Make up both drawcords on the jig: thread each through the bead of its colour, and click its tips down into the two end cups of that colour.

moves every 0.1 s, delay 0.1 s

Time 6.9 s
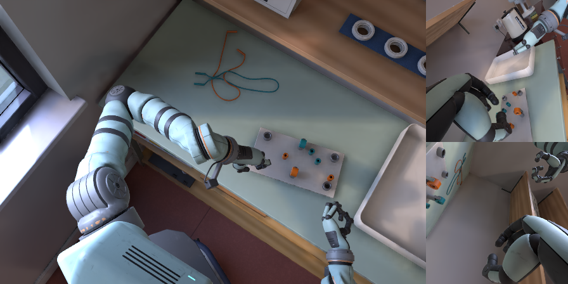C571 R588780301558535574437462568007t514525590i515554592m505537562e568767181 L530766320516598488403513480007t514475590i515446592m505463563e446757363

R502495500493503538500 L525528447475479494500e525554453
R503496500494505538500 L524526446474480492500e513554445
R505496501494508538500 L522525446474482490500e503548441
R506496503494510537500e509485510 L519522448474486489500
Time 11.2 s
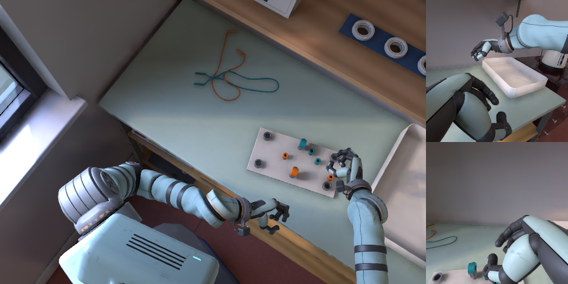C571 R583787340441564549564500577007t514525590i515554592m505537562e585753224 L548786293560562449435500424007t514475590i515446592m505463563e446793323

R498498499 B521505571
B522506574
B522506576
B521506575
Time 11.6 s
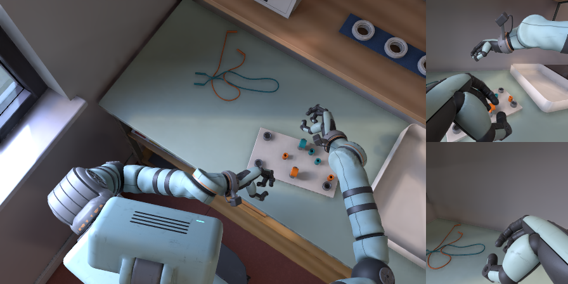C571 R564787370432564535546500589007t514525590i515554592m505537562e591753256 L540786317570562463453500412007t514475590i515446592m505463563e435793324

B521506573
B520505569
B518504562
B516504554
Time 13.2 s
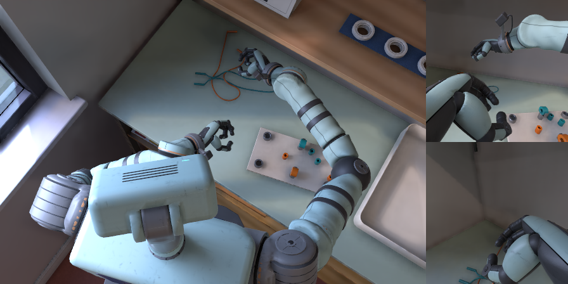C571 R522788409424564509512500599007t514525590i515554592m505537562e586754315 L518786350578562490487500401007t514475590i515446592m505463563e415794318

R499520498e500528501 L500519498e516530468
R499524499500500500500e500531501 L500524499500500500500e516531469
R499525500e501530502 L499525500e515528473
R500521500e502527502 L499521500e513525479
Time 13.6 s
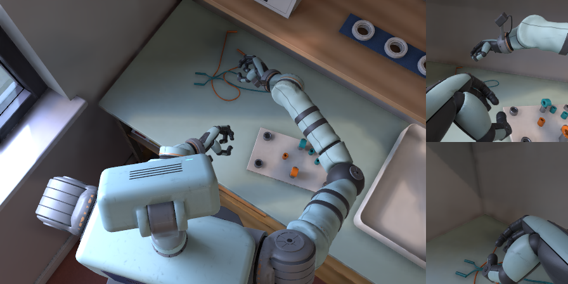C571 R522798408424564509512500599007t514525590i515554592m505537562e586765315 L518796349578562489487499401007t514475590i515446592m505463563e421805305

R499519499500500500500e503526502 L499519499500500500500e512523483
R499517499e503525503 L499518499e512522485
R499517499e504525503 L500517499e513522486
R500518499e504526503 L500518499e514521483
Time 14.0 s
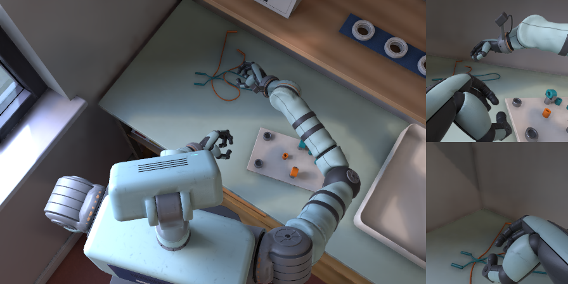C571 R522807408424564509512501599007t514525590i515554592m505537562e587777316 L518806350578562489487499401007t514475590i515446592m505463563e427816296

R500516499e504526502 L500518499e515520481
R499511499e505524503 L499513499e518518482
R499504498e505518503 L499505499e520513483
R499498498501500500500 L499499499501500500500e514505488
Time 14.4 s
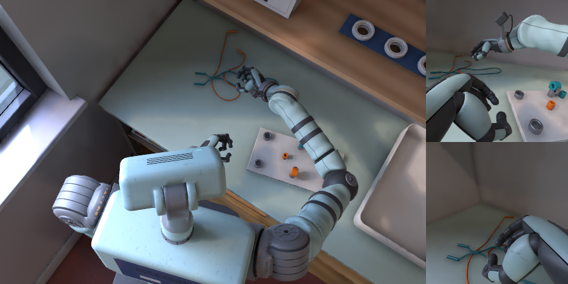C571 R522814408424564509512501599007t514525590i515554592m505537562e589788317 L518813350578562489487499401007t514475590i515446592m505463563e433825288

hold
hold
R498500499
hold
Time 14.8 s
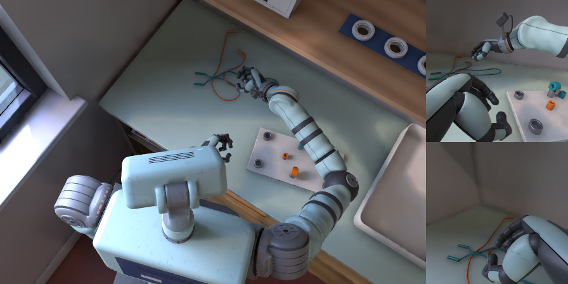C571 R522814408424564510512500599007t514525590i515554592m505537562e590790317 L517812349578562489487500401007t514475590i515446592m505463563e437826285

R496501502 L500500500
R490504504500502499500
R479509508499505497500
R466515513498508495500
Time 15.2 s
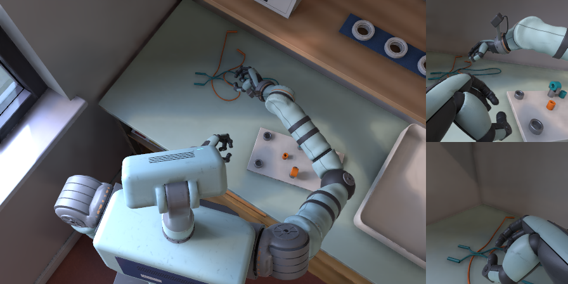C571 R519815410425565511514500599007t514525590i515554592m505537562e588791318 L518813350578562489487500401007t514475590i515446592m505463563e437826285

R457519518499510494500
R453521521499511494500
R459518518499510495500
R471512511500507496500
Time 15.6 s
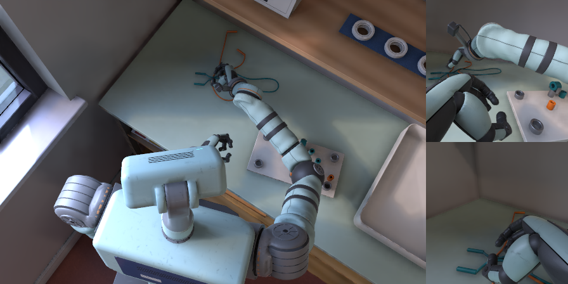C571 R501824418432571519528501596007t514525590i515554592m505537562e570797325 L518813350578562489487500401007t514475590i515446592m505463563e437826285

R485505505500504497500
R495501501
hold
hold
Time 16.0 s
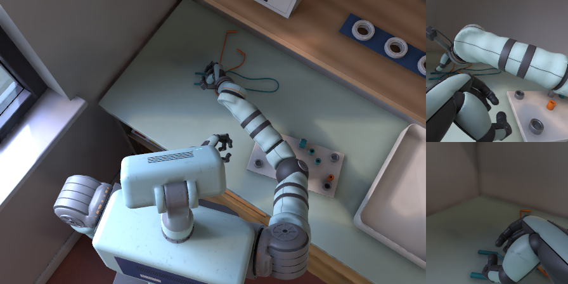C571 R495827420436573522533500594007t514525590i515554592m505537562e559798328 L518813350578562489487500401007t514475590i515446592m505463563e437826285

hold
R499502502t500501500i500499499
R499506506t501503499i501496498m500500499
R499510510t501500500i500499500m500499500
R499514511t500502499i500498499m500500499
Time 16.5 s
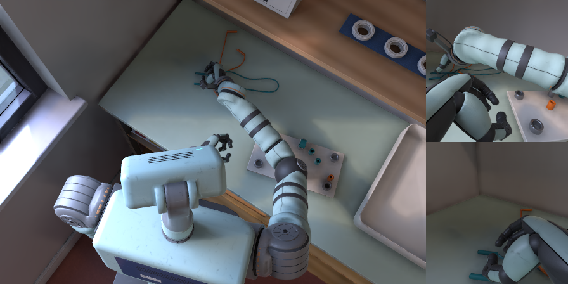C571 R495829422436573522533500594005t514526590i515552591m505537562e558798329 L518813350578562489487500401007t514475590i515446592m505463563e437826285

R499514508t500504499i500496499m500500497
R500510504t500505498i501495498m500500497
R500506501t500499501i500502501m500500502
R500503499m500500502
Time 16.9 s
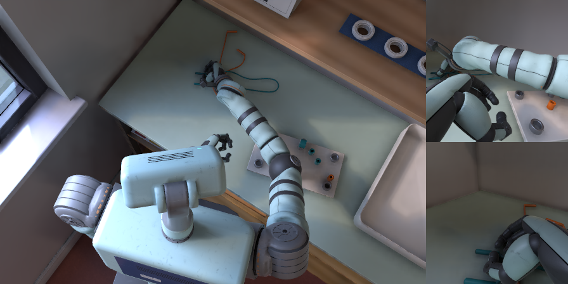C571 R495835426436573522533500594000t515530589i516549590m505536560e554797331 L517813350578562489487500401007t514475590i515446592m505463563e437826285

R500501499
Rt499497501m500500501
Rt499497502i499502502
Rt499501501i499499501
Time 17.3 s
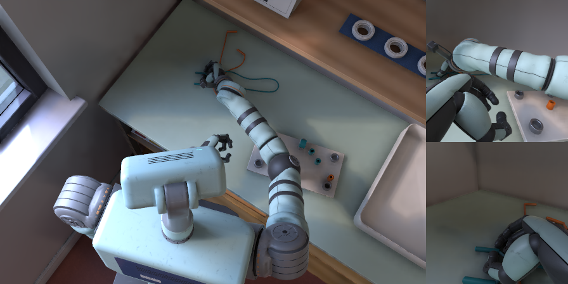C571 R495836426436573522533500594002t515528590i515551591m505536562e553797331 L518813349578562489487500401007t514475590i515446592m505463563e437826285

Rt499504501i500497501
Ri500496501
Rt499504500
Rt499503500i500496500
Rt499500499i500499499
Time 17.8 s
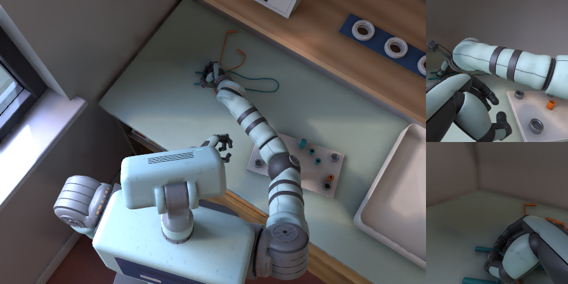C571 R495835426436573522533500594000t515531591i515548592m505536562e553797331 L518813349578562489487500401007t514475590i515446592m505463563e437826285

Rt500503498i501496498m500500498
Rt500506497i501494497m500500497
hold
Rm500500497
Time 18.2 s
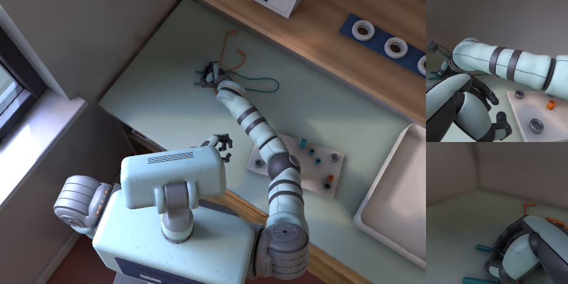C571 R495836426436573522533500594000t516532590i516547591m505536560e553797331 L518813350578562489487500401007t514475590i515446592m505463563e437826285

Rm500500497
hold
Rm500500497
hold
R500499499
R500496499m500500498
R502490498
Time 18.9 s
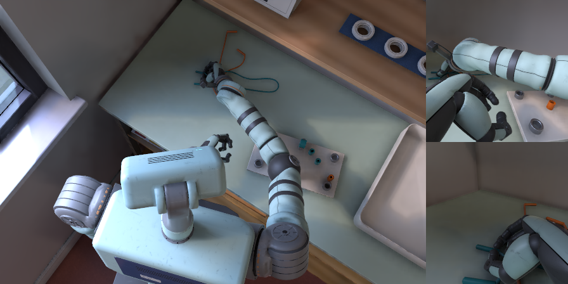C571 R495835426436573522533500594000t516532590i516547591m506536555e553797331 L518813350578562489487500401007t514475590i515446592m505463563e437826285

R506484497t500504498i501496498m500501498
R517480495t500502499i501498499m500501500e520496498
R530480494m500501501e530495495
R544483492500501500500m500500502e538495491
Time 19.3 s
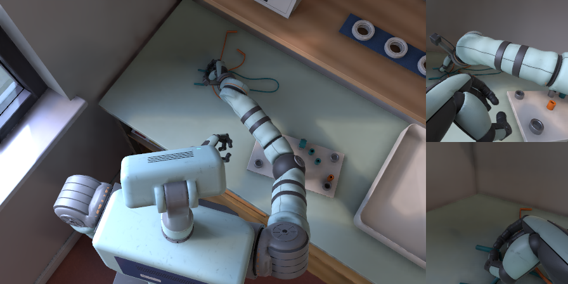C571 R498830425436573522533500594000t515532590i516547591m506537553e558796330 L517813350578562489487500401007t514475590i515446592m505463563e437826285

R553486490t500503498i500497498
R555488489t500504498i500496498
R554489489500500499500t500505498i500495498m500500499
R554490487t500506497m500501498
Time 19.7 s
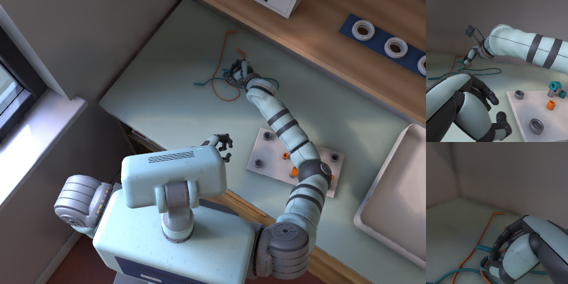C571 R520824422436574523534500594000t515532590i516547591m506537555e576794324 L518813350578562489487500401007t514475590i515446592m505463563e437826285

R555492483i501494497
R554494478499501499500
R552496473
R549498471
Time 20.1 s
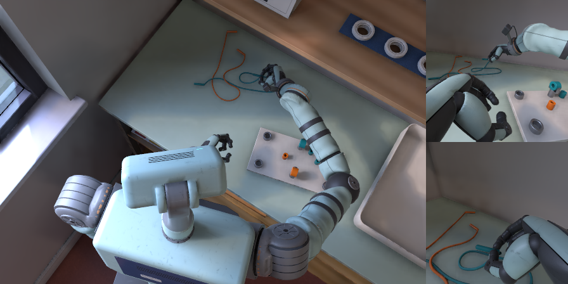C571 R545821415438575524535500594000t515532591i516547592m506538553e593790314 L518813350578562489487500401007t514475590i515446592m505463563e437826285

R547498472
R548499471500500499500e527482468
R549499469e524481467
R547499468
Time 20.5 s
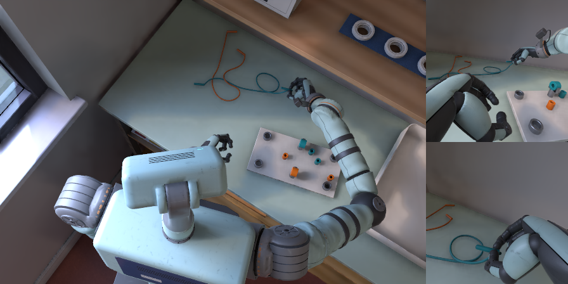C571 R567821403438575524536499593000t515532591i516547592m506538553e606784299 L518813349578562489487500401007t514475590i515446592m505463563e437826285

R544498468499501499500 L500499499
R543499465 L504499501e501501507
R542499461 L511499504501501500500e503503517
R542500459 L523501508502503500500e505504532
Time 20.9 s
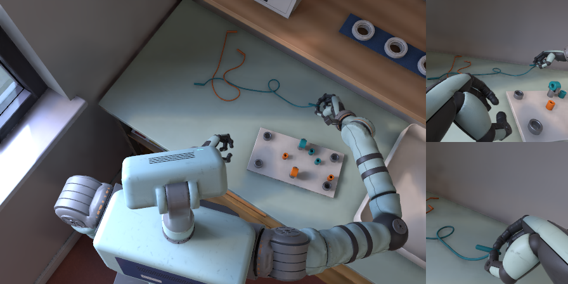C571 R588821388439576524537500593000t515532591i516547592m506538553e614776283 L519813350578562489487500401007t514475590i515446592m505463563e437826286

R540500459500500499500 L534502512502505500500e507503547
R531499460 L539502514503505501500e507499557
R519499461499500499500 L540501515503505501500e508494562
R499499463 L540501515503505500500e509488564
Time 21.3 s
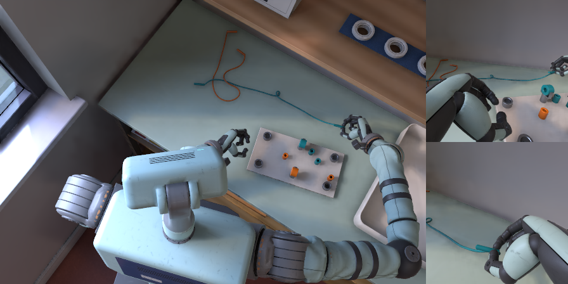C571 R606822370440576524537499593000t515532591i516547592m506538553e617771267 L533814355576563487480503402007t514475590i515446592m505463563e440827305

R480500465500501500500 L540502515503505500500e511482562
R465501474500501499500 L539502515503505500500e515477556
R457502485e503473501 L536501514502505500500e517475548
R458502495e503485510 L526500511502504500500e514479534
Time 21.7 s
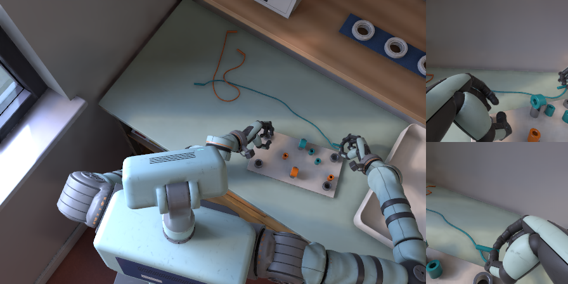C571 R600822356442577525539499592000t515532591i516547592m506538553e617761256 L551816361575564484473507404007t514475590i515446592m505463563e445820331

R463500502 L516499506e510486520
R474499503 L507499502
R486499501
R493498500i501495498
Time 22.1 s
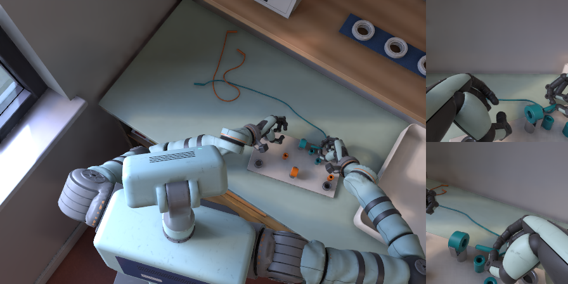C571 R585823356442577525538499592000t515532591i516547592m506538553e618761257 L559816365574565482469509405007t514475590i515446592m505463563e449814341

Rt500503499i501497499
Rm500499501
Rm500499502
Rt500503498
